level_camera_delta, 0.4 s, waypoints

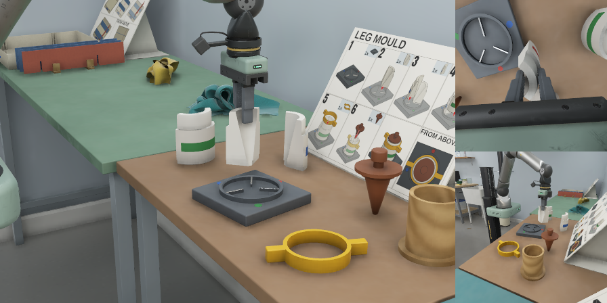R 28 372 1268, 0 100 -1, -44 1 90, 20. Camera 510, 0 33 94, 100 1 0

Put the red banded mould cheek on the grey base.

R519494460499572499480
